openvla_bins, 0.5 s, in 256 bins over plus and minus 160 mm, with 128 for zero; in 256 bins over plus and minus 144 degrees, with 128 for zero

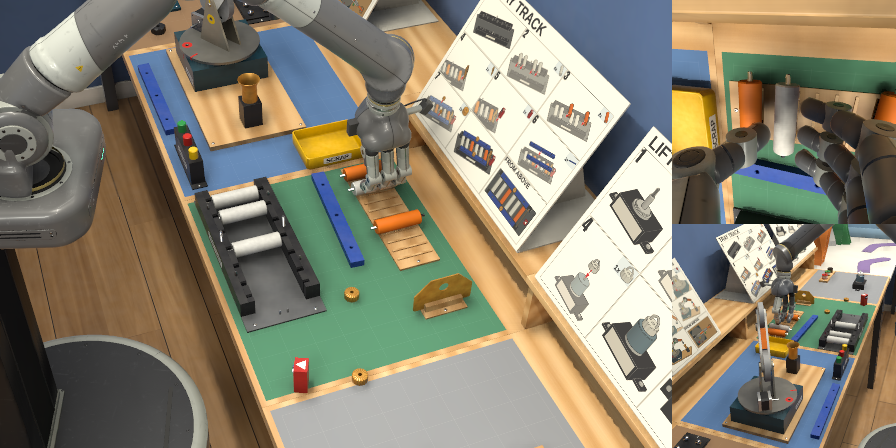R 76 -107 1837, -4 60 80, 35 76 -55, 27, tips 0 -26 175, 30 24 178, 0 24 178, -30 24 178. Base. Camera 1238, 1 -73 -68

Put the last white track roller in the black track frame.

127 143 144 128 128 128 44 128 128 128 128 128 128 128 128 128 128 128 128 128 128 128
